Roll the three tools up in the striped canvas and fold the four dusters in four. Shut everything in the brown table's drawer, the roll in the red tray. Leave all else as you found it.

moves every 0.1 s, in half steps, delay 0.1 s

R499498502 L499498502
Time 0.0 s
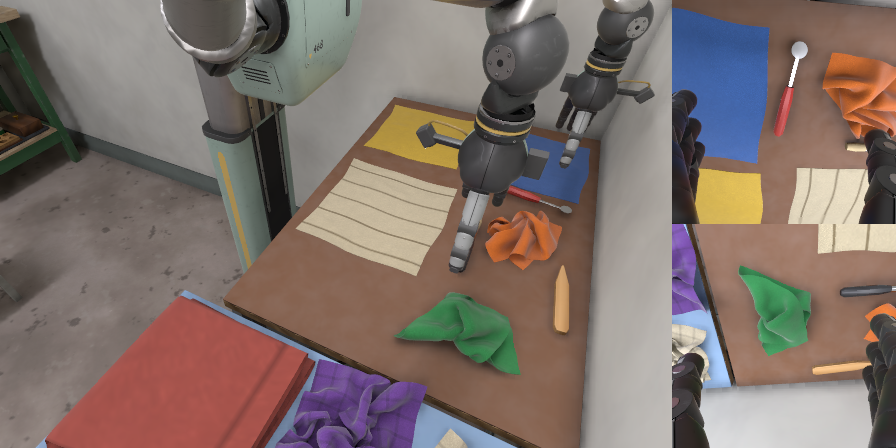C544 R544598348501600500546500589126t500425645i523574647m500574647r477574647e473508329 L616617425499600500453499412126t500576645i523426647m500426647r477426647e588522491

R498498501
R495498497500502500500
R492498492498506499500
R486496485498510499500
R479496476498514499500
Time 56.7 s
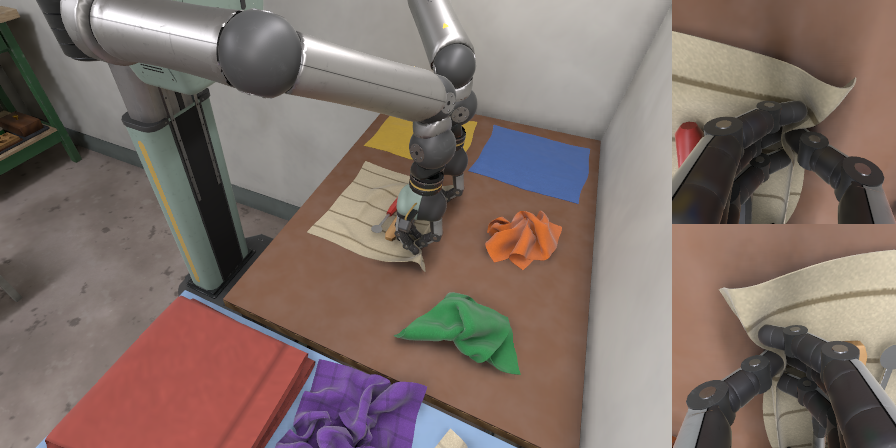C544 R537653391500600500411500546000t500491645i523491642m500508648r477499644e473548370 L554654424500600499589500454000t500510645i523507642m500493647r477501644e534547488

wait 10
R496498499 L499498504
R496492499 L497492505502502499500
R494482500498502501500 L497480505
R492472500 L496470507r500505497
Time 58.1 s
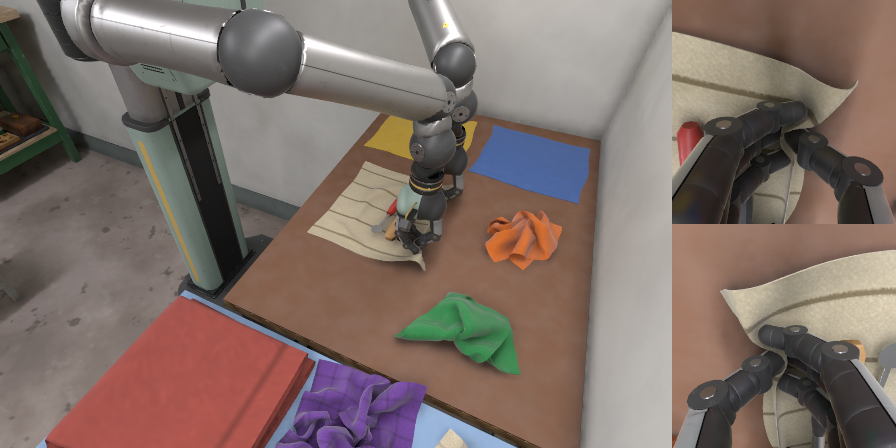C544 R537652391500600501411500546000t500492645i523491642m500508648r477499644e473547370 L554653425500600500589500454000t500509645i523507642m500492648r477501644e534546488

R488468501497500497500 L492468510499498496500
R485470504496500493500 L488470511496498493500
R481474505494502491500 L485474512496500493500
R477478506494502491500 L481480515496500493500
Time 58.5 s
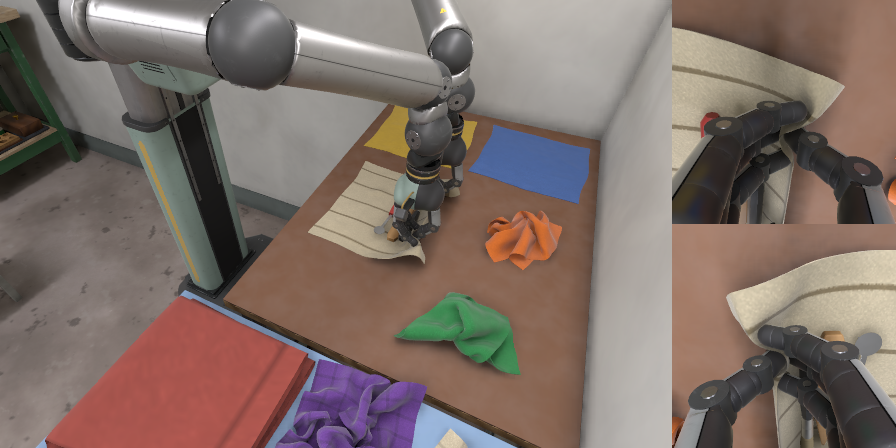C544 R535646392503600499411503546000t500493645i523491641m500509649r477499644e471543367 L552647425503600499589497454000t500509645i523507641m500492648r477501644e535542492

R473484509494500493500 L479484516497500490500
R473486509496500493500 L477488516497500490500
R473490509496500491500 L475490517496500491500
R471492509494500491500 L475492517496498491500
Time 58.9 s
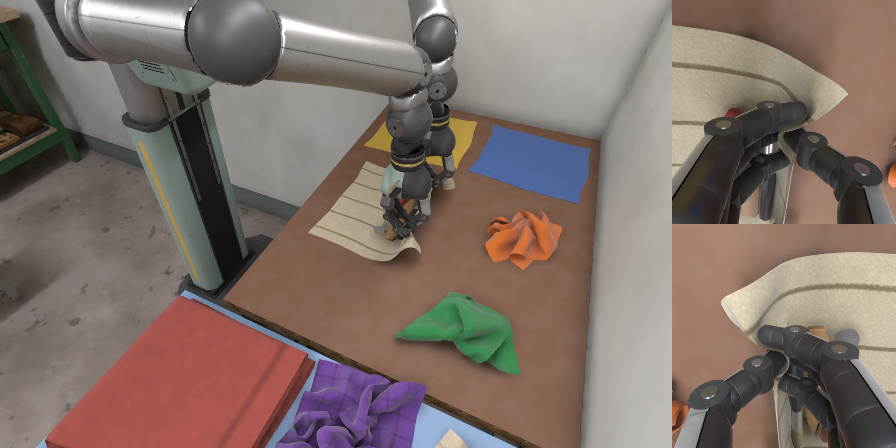C544 R531643394509599495412510546000t500493645i523490641m500509649r477499644e467540363 L548644428509600496588490453000t500509645i523507641m500492648r477501644e537539497

R470494512494500491500 L474494519496498491500
R470496512496502491500 L474494519496500491500
R475496508496502493500 L479496516496500491500
R481498505497500495500 L485498512
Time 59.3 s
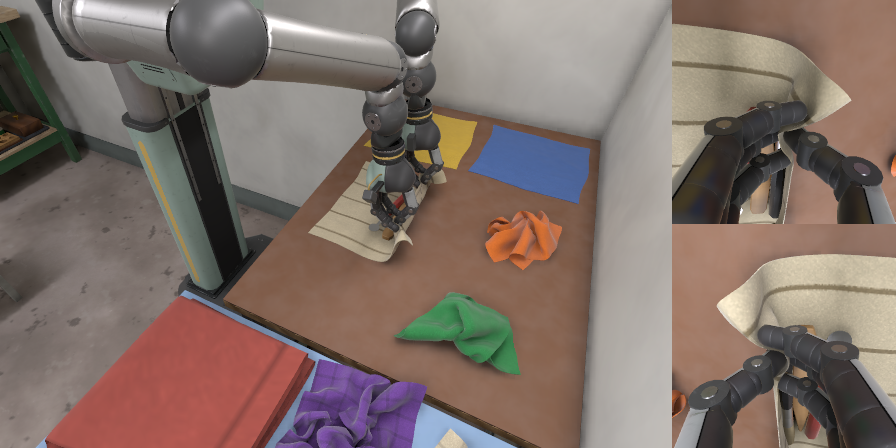C544 R525642397516598491413518545000t500493645i523490641m500509649r477499644e464539359 L543643430516598492587482454000t500509645i523507641m500492648r477501644e538537502

R488498503 L492500508
hold
hold
hold
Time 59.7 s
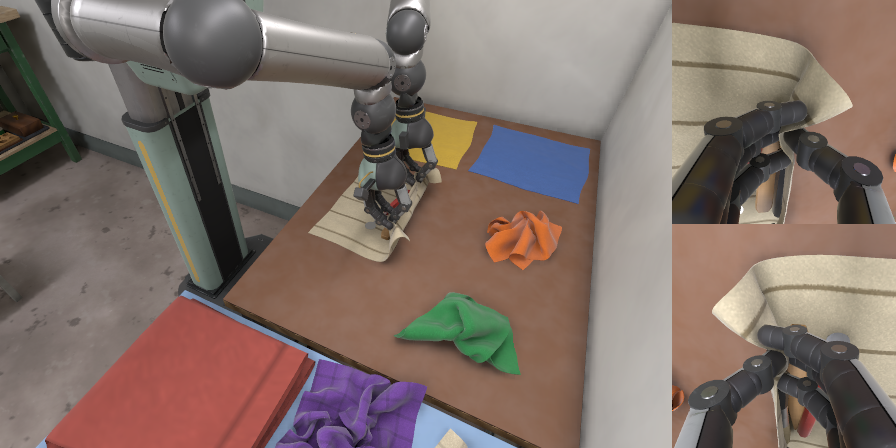C544 R523642398519598490413521545000t500493645i523490641m500509649r477499644e463539359 L541643431518598491587480455000t500509645i523507641m500492648r477501644e538537503

L500498506499500498500
hold
hold
hold
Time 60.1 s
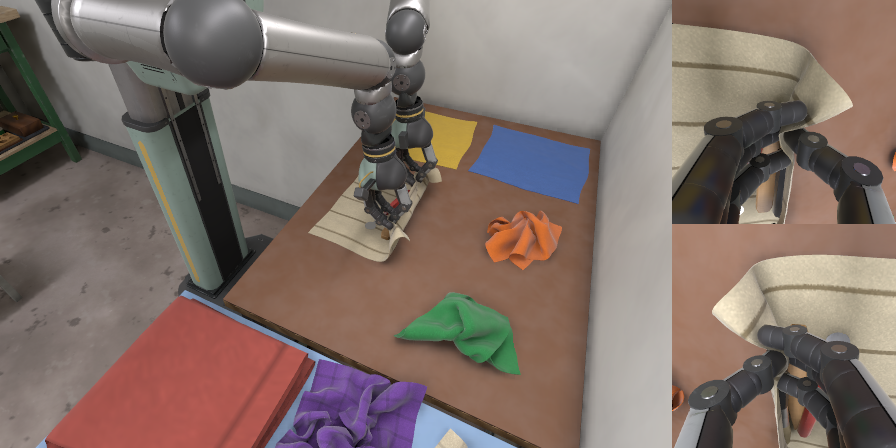C544 R523642398518598490413521545000t500493645i523490641m500509649r477499644e464539359 L541643432518598490587479455000t500509645i523507641m500492648r477501644e538537503

hold
hold
hold
hold
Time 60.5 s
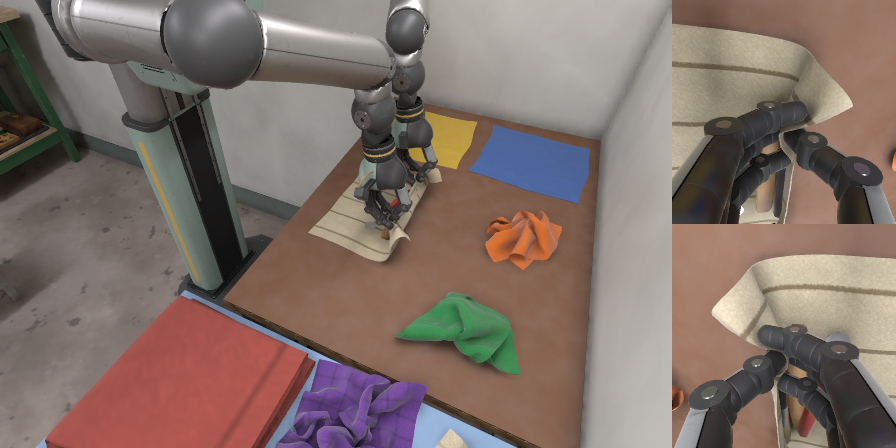C544 R523642398518598490413521545000t500493645i523490641m500509649r477499644e464539359 L541643432518598490587479455000t500509645i523507641m500492648r477501644e538537503

hold
hold
hold
hold
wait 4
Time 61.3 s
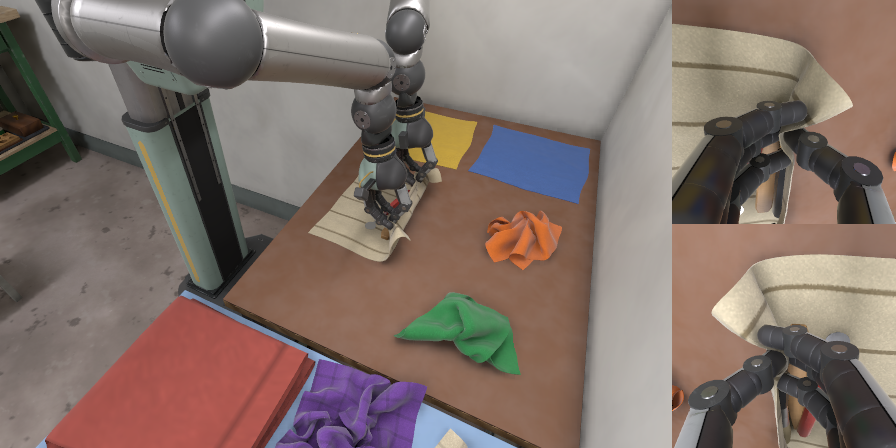C544 R523642398518598490413521545000t500493645i523490641m500509649r477499644e464539359 L541643432518598490587479455000t500509645i523507641m500492648r477501644e538537503

hold
hold
hold
hold
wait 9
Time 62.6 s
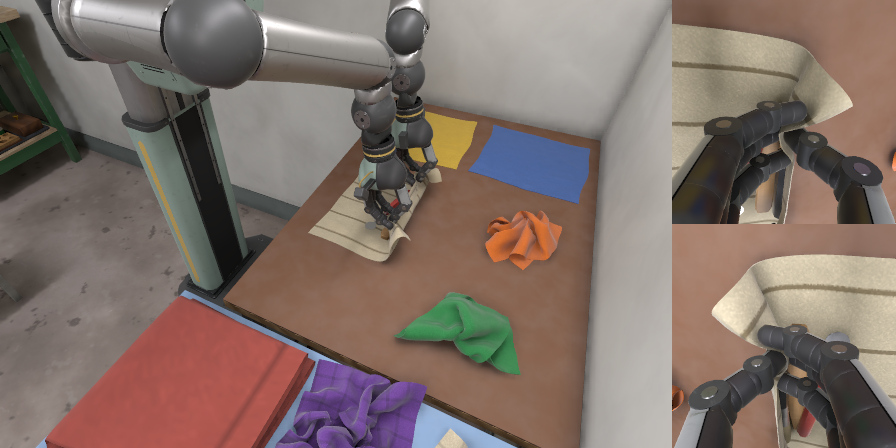C544 R523642398518598490413521545000t500493645i523490641m500509649r477499644e464539359 L541643432518598490587479455000t500509645i523507641m500492648r477501644e538537503

hold
hold
hold
hold
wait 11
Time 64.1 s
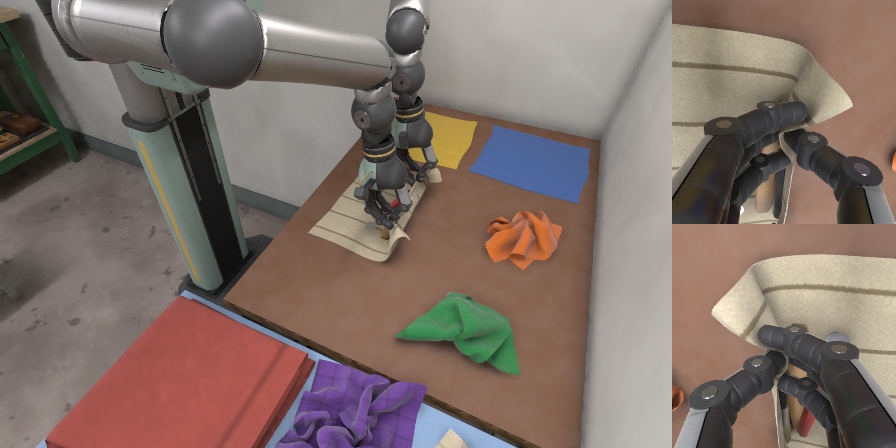C544 R523642398518598490413521545000t500493645i523490641m500509649r477499644e464539359 L541643432518598490587479455000t500509645i523507641m500492648r477501644e538537503

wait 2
R494498500498502499500 L497498505
R490498501497502497500 L493500506499500496500
R486500504497500495500 L487500507498500492500
R483500506496500493500 L482500511498500492500
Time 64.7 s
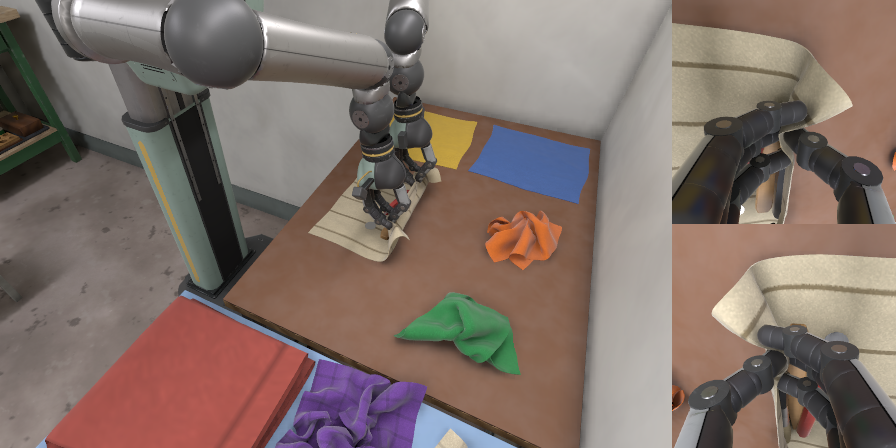C544 R523642398520598489414522545000t500493645i523490641m500509649r477499644e463539358 L540643432519598490586478455000t500509645i523507641m500492648r477501644e538537503

R480500509496500493500 L482502511496500493500
R480502509496500493500 L480502511496500493500r500505498
R480504509496500493500 L479504514496500493500e499500498
R478504510496500493500 L479504514496500493500e499500498
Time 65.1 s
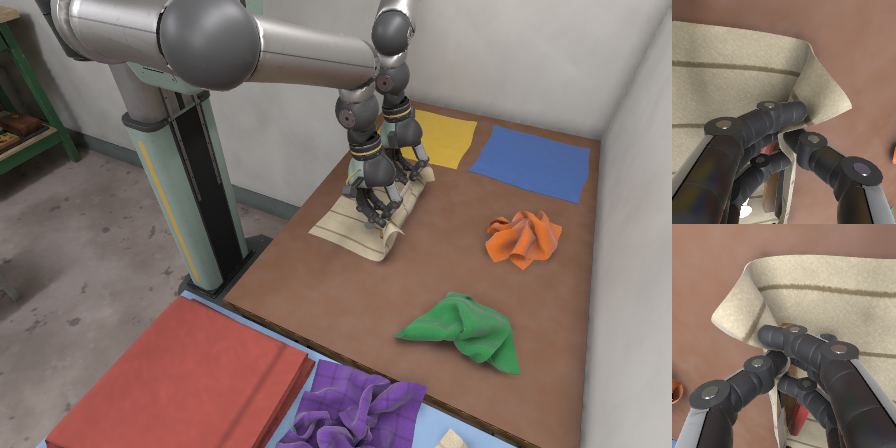C544 R519642400525596487415528544000t500494645i523490641m500509649r477498644e463539358 L536643433525596487585472455000t500509645i523507641m500492648r477502644e538537504

R476504510496500493500 L478504512496500493500e499502496
R476504510496500493500e506500507 L477506514498500492500
R476506512496500493500 L477506514498500492500
R478504512497500495500 L479506514497498495500
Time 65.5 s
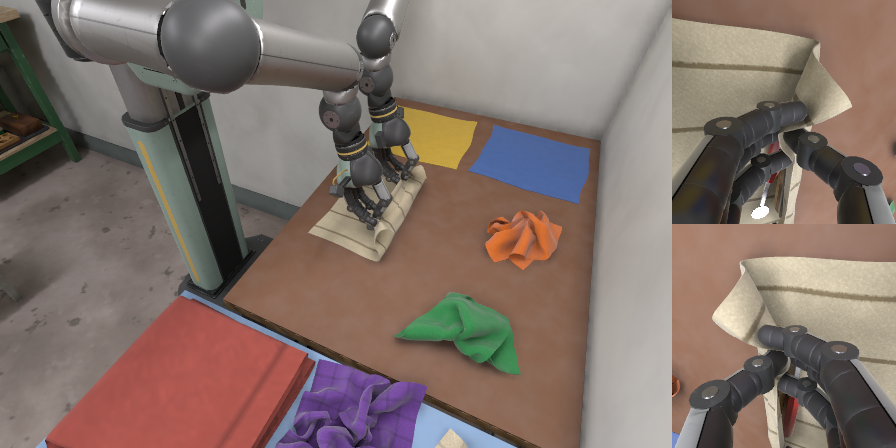C544 R515643402530594484417534544000t500494645i523490641m500509649r477498644e463539358 L532644436530594485583466456000t500509645i523507641m500492648r477502644e538537503

R480506509497500497500 L482506511497498497500
R485504506 L487504507
L493502506499500498500
L497498503
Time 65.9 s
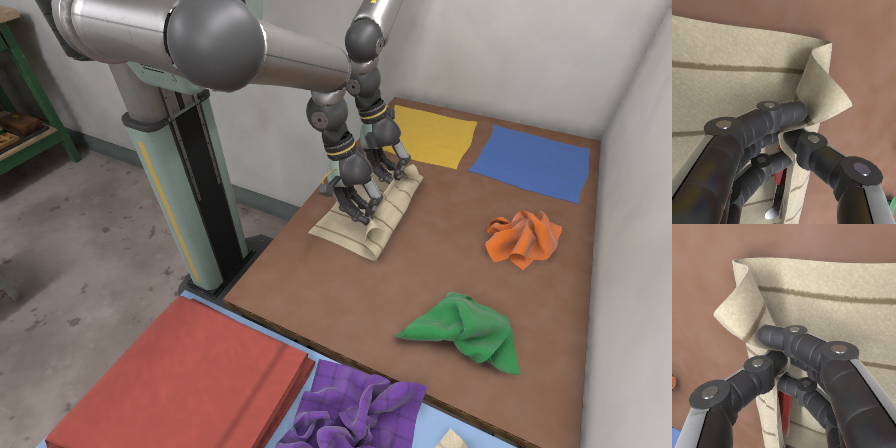C544 R511645404533593483418537543000t500494645i523490641m500509649r477498644e464540359 L528646438533593483583463457000t500509645i523507641m500492648r477502644e538538502

hold
hold
hold
hold
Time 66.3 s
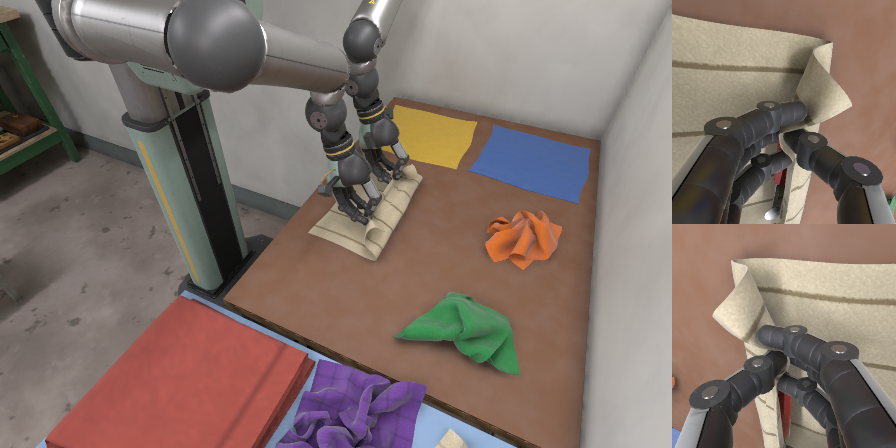C544 R511645404533593483418537543000t500494645i523490641m500509649r477498644e464540359 L528646438533593483582463457000t500509645i523507641m500492648r477502644e538538501

hold
hold
hold
Rt500518490i500501501m500482493r500496498 Lt500482490i500499501m500514494r500503498
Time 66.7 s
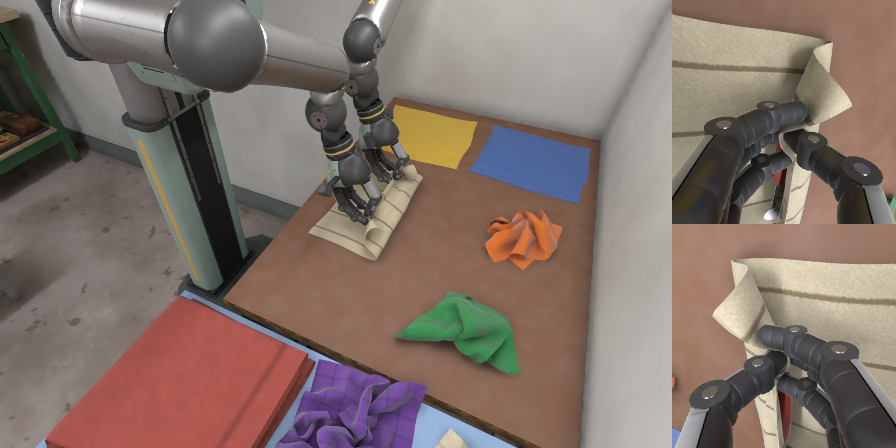C544 R511645404533593483418537543000t500494645i523490641m500509649r477498644e464540359 L528646438533593483582463457000t500509645i523507641m500492648r477502644e538538501

R496498499t500506495i500512504m500493496r500506501 Lt500493495i500489504m500504497r500493501
Rt500488500i500528506m500509498r500521503 L499498504502500501500t500511500i500477505m500489499r500479503
R496496499501502502500t500477500i500533504m500518497r500526502 L497496505503500503500t500521501i500473504m500484499r500474503
R495496503501500504500t500475501i500524502m500518498r500524501 L495494503501500504500t500524502m500480500r500476502
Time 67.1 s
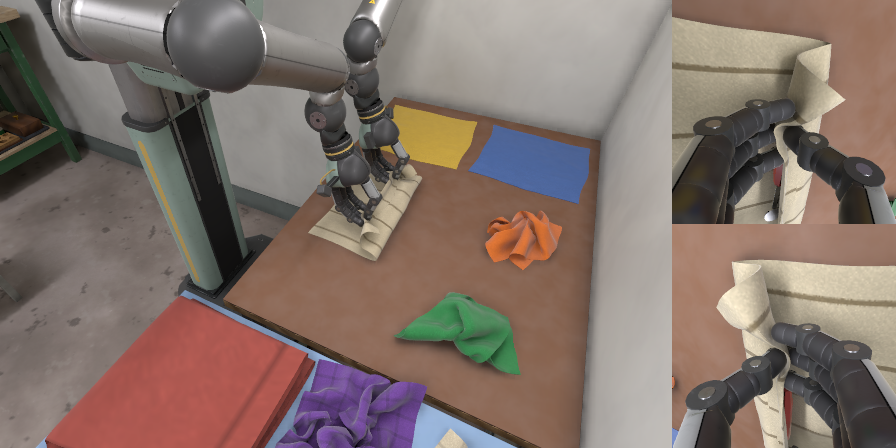C544 R511645404532593483418537543003t500491644i523506646m500512647r477509646e464540359 L528646438532593484583464457005t500511643i523494645m500488646r477491646e538538501

R493496506503500503500t500482501i500517500m500514500r500516500 L492494502501500504500t500516501i500482501m500487500
R491496504503500505500t500492500m500506500r500508500 L493496504503500505500r500493500
R491496504504500507500i500505500r500503500 L491496504504500507500t500502500
R489496507504500509500 L487496505504500507500
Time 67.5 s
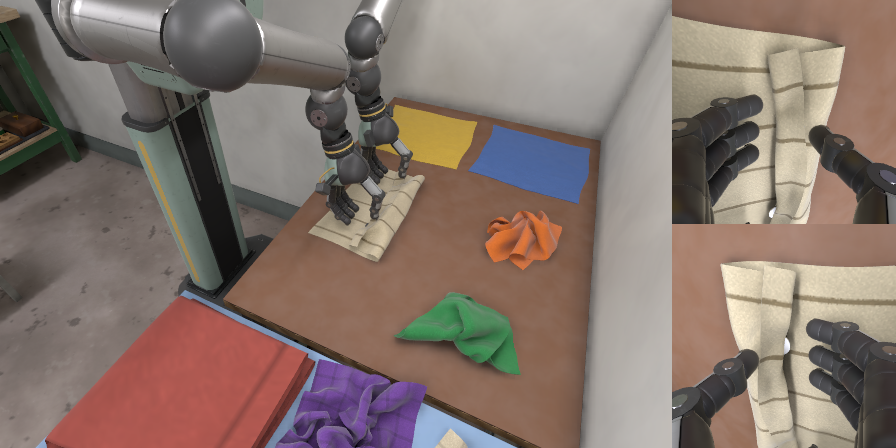C544 R509644405529595485416533544040t500470645i523527647m500528646r477528646e463540358 L527645439529595486584468456040t500530645i523474647m500472647r477472647e538538502

R486496508504500509500 L484496508504500509500
R480494511504500509500 L480496511505500511500
R477494514507500511500 L476496512507500511500
R475494515508500514500 L474494513507500513500
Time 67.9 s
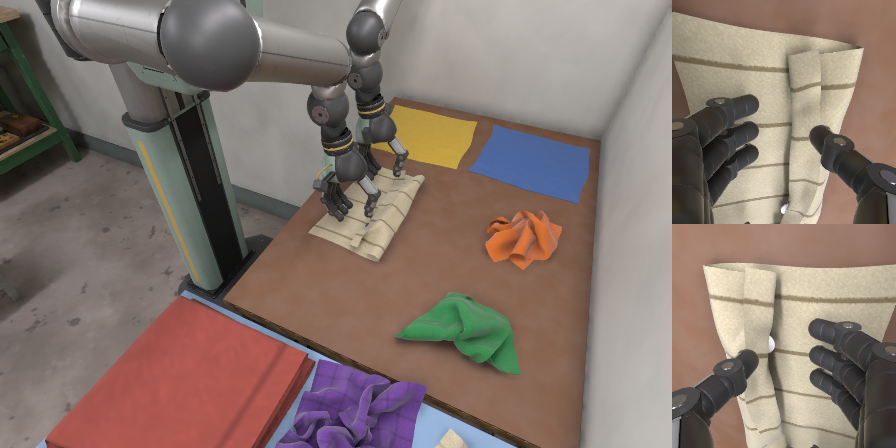C544 R506644407522597488414525545040t500470645i523528647m500528646r477528646e463539358 L523645441522597489586476455040t500530645i523472647m500472647r477472647e538537504

R472492513508500516500 L472492513508500516500
R472490513508500516500 L473490515508500516500
R473488515508500516500 L473488515508500516500
R474486513508500514500 L474488513508500514500
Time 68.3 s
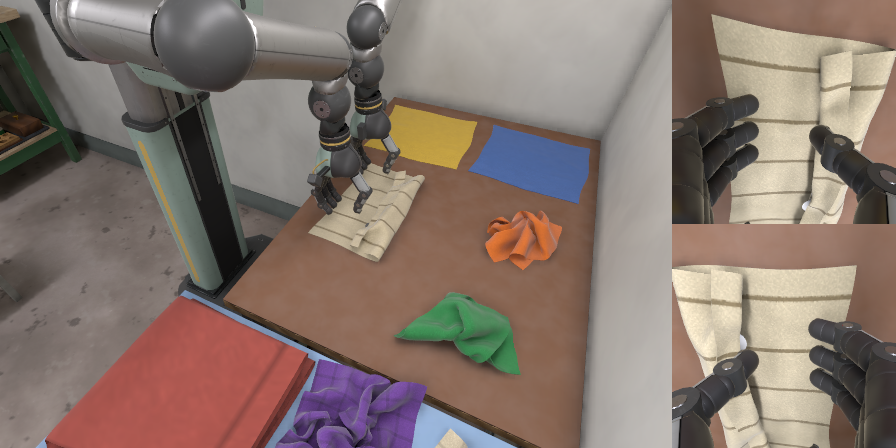C544 R500642410510599494412512546040t500470645i523528647m500528646r477528646e462539357 L517643444511599495588488454040t500530645i523472647m500472647r477472647e538537505

R478486512507500513500 L478488512507500513500
R484490508505500511500 L484488508505500511500
R489492507504500509500 L489490505504500509500
hold
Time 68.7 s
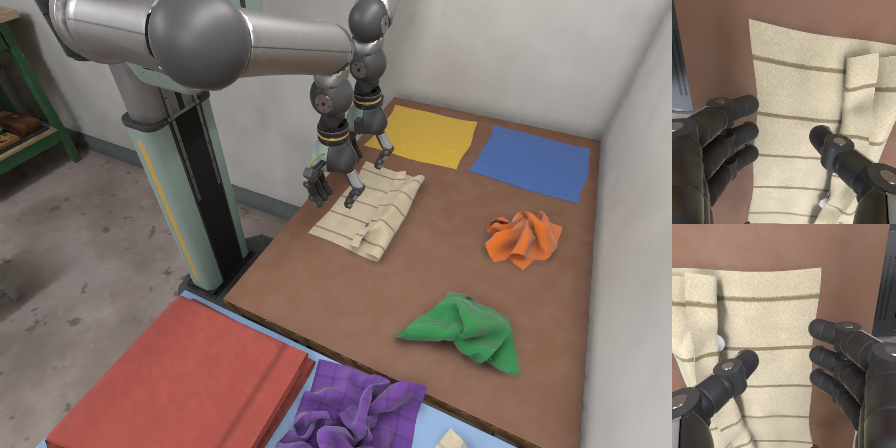C544 R496640412501600499411502546040t500470645i523528647m500528646r477528646e461538356 L513641446501600499589499454040t500530645i523472647m500472647r477472647e539536506

R498498501
hold
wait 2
Lt500507502i500489502m500493502r500489502
Lt500522504i500469502m500479504r500469502
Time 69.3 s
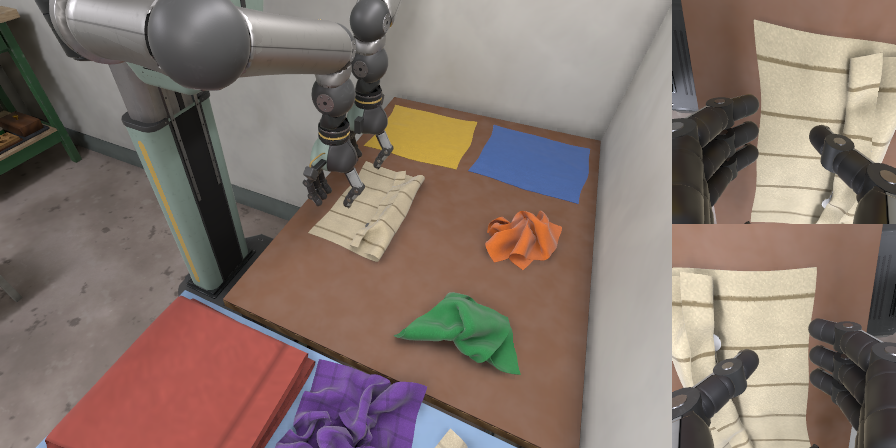C544 R495640412500600500411500546040t500470645i523528647m500528646r477528646e461538356 L513640446500600500589500453040t500530645i523472647m500472647r477472647e539536506

Lt500537502i500440491m500464502r500439491
Lt500537499i500444486m500462498r500444486
Lt500530496i500460485m500472496r500461485
Lt500518496i500482489r500483490
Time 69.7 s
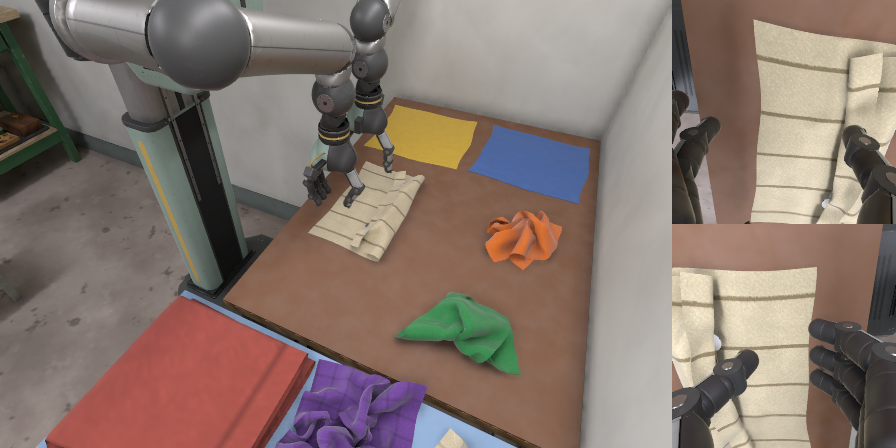C544 R495640412500600500411500546040t500470645i523528647m500528646r477528646e461538356 L513640446500600500588500453110t500563648i523415641m500435649r477415641e539536506

Lt500510497i500489492r500490493
Lt500504498i500492494r500492494
Ri500501500 Lt500501499r500493495
Rt500493502i500510502m500507502r500511503
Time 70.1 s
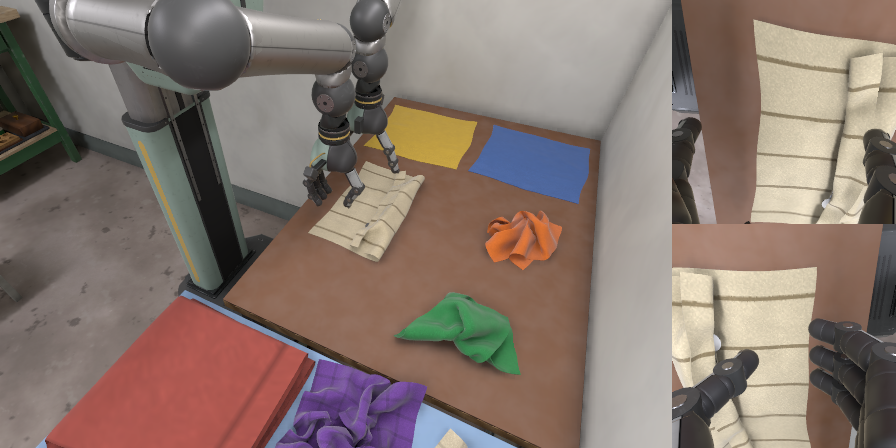C544 R495640412500600500411500546040t500470645i523528647m500528646r477528646e461538356 L513640446500600500588500453126t500575645i523398630m500426647r477400632e539536506

Rt500478505i500531503m500521504r500534502
Rt500463503i500561491m500536502r500554495
Rt500463500i500557486m500538499r500556486 Li500498498
Rt500470496i500539485m500528496r500543481 Lr500499499
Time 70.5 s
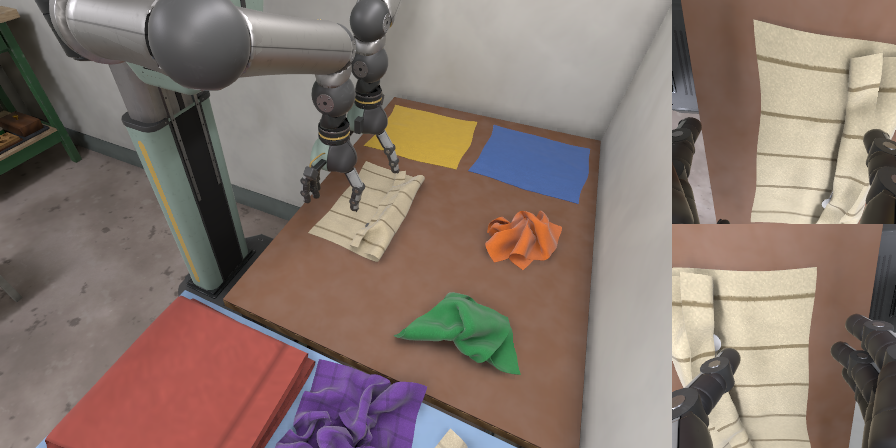C544 R495640412500600500411500546088t500448650i523569648m500553650r477567648e461538356 L513640446500600500588500453126t500575645i523399631m500426647r477398630e539536506

Rt500482495i500517490
Ri500511492r500512491
Rt500496498i500509493
Rt500500499m500499500r500504497 Lt500498500i500498498m500502500
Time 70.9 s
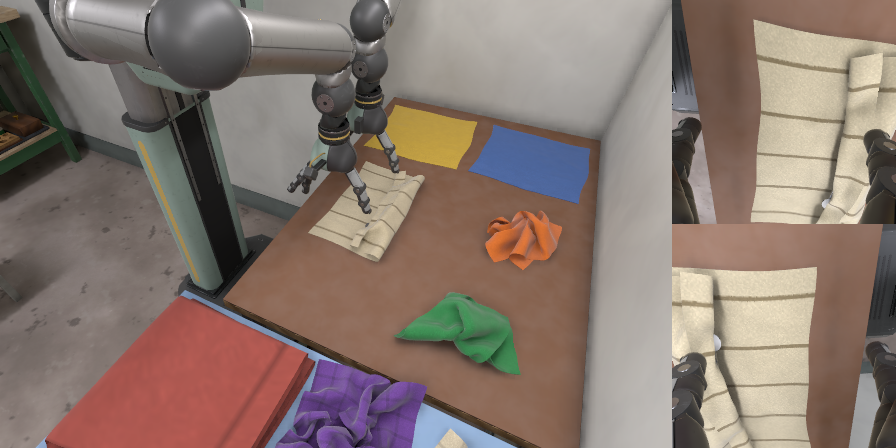C544 R495640412500600500411500546126t500426646i523597633m500574647r477600631e461538356 L513640446500600500588500453126t500575645i523399631m500426647r477399630e539536506

R499498496t500504500m500495500 L502498501t500494500m500505500
R502498491t500508500m500491500 L507500502t500491500m500508500
R505500486t500510500m500490500 L512500505t500490500m500510500
R506500484t500510500m500489500 L516500506t500490500m500511500
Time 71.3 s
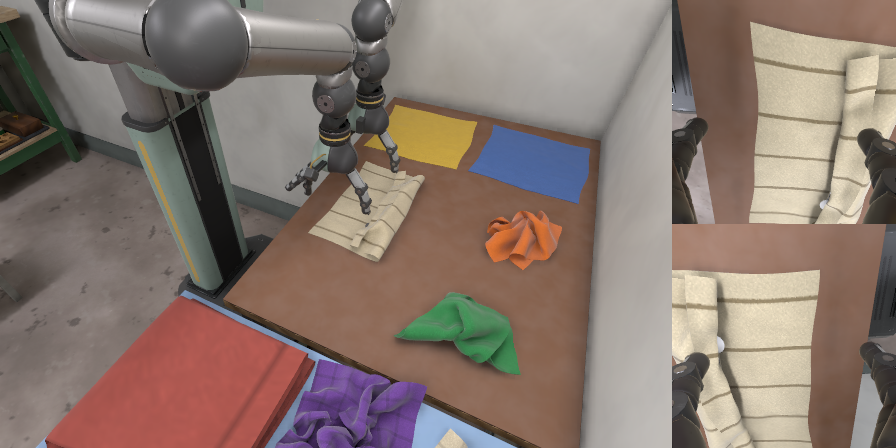C544 R496639411500600500411500546118t500431646i523602629m500567647r477603629e460538355 L514641446500600500588500453118t500568645i523400631m500433647r477399630e539536507

R506500482t500509500m500489500 L518498506t500491500m500511500
R506498482t500507500m500489500e492494494 L517498504t500493500m500511500
R508498482t500506499m500489499e495494497 L517498504t500494500m500511500e499494504
R508500482t500506499m500489500 L517500504t500494500m500511500
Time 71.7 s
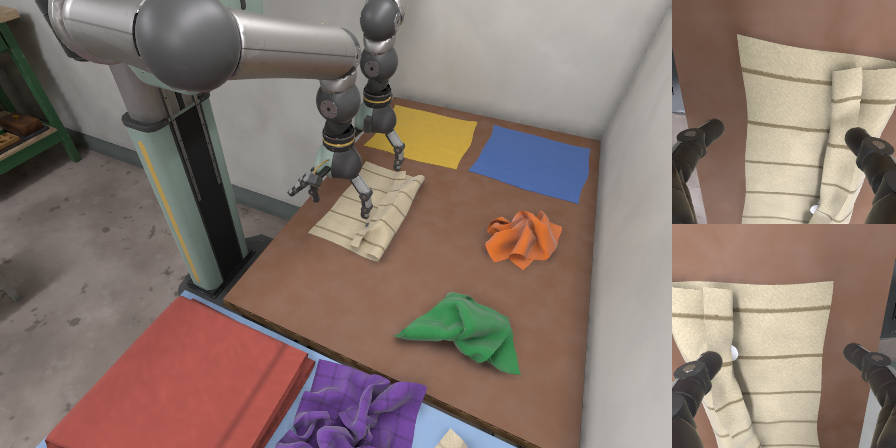C544 R498640406500600500411500546095t500441646i523602629m500554647r477603629e459537354 L518641447500600500588500453095t500559646i523400631m500446647r477399630e539536509

R506500482t500507499m500489500 L517500504t500494499m500511499
R506502482t500508499m500489500 L518502506t500493499m500511499
R508500482t500508500m500488500 L517500504t500492500m500511500
R508500483t500509500m500488500 L517500504t500491500m500511500
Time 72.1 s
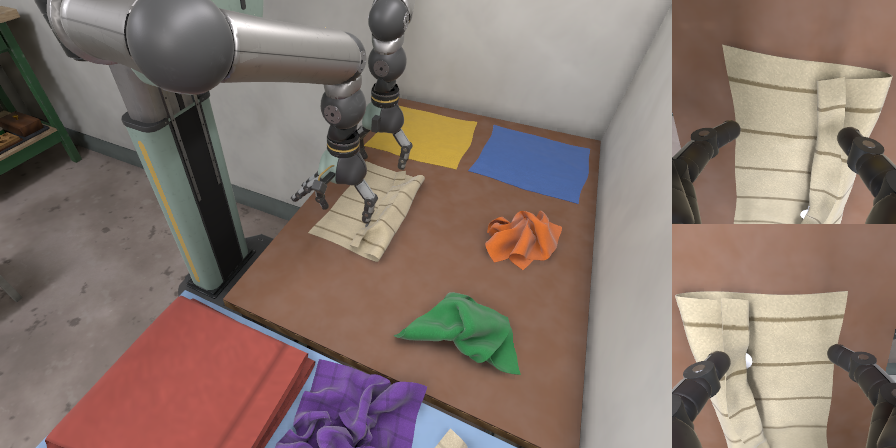C544 R500640402500600500411500546075t500448645i523602629m500541647r477603629e457537353 L523641448500600500589500453076t500552645i523400631m500459646r477399630e539535511

R510500483t500509500m500488500 L517500504t500491500m500512500
R510502483t500509500m500489500 L519502501t500491500m500511500
R508502483t500509500m500495500 L519502501t500491500m500505500
R510502483t500510500m500496500 L517502502t500491500m500505500
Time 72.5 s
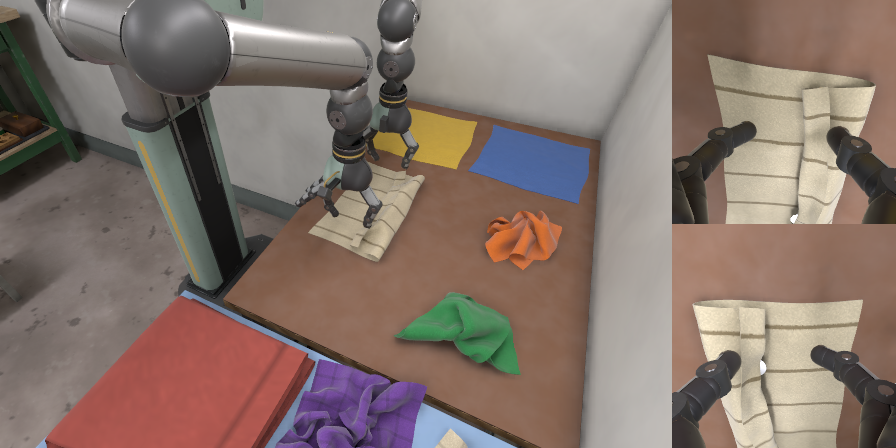C544 R502641398500600500411500546053t500457645i523602629m500528647r477603629e456537352 L527642448500600500588500453054t500543645i523400631m500472646r477399630e539536512

R509504485t500511500 L517504502t500489500
R509506485t500512500 L517506502t500488500
R509508485t500502500m500495499r500499501 L517508502t500498499i500498498m500504499r500499499
R509510487t500508498i500496503m500485496r500496504 L516510500t500492498i500500499m500514496r500501501
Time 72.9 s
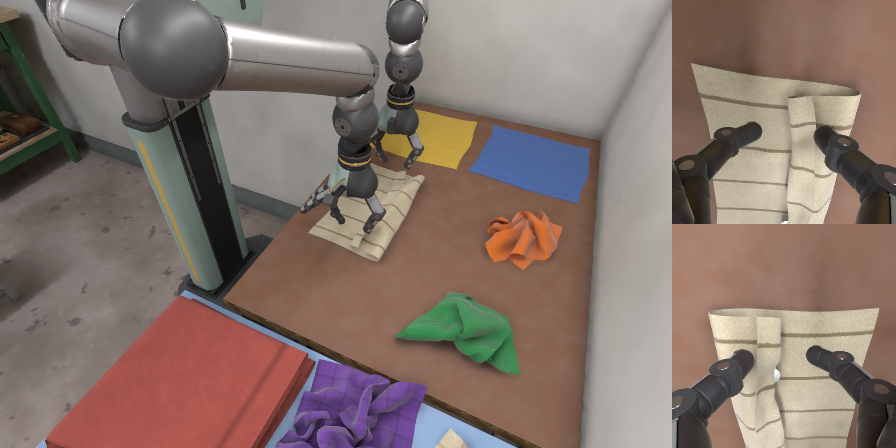C544 R505642395500600500411500546039t500468645i523602629m500525647r477603629e456538351 L531643448500600500588500453039t500532645i523400631m500475646r477399630e540536513

R509510487t500502500i500501500m500501500r500499500 L515510500t500498500i500498498m500500501r500499499
R507510488t500502500i500501499m500501501r500500499 L512510499t500498500m500500501
R506508490t500502501m500508502r500502498 L510508499t500497501i500497498m500493502r500498498
R505506495 L508506500
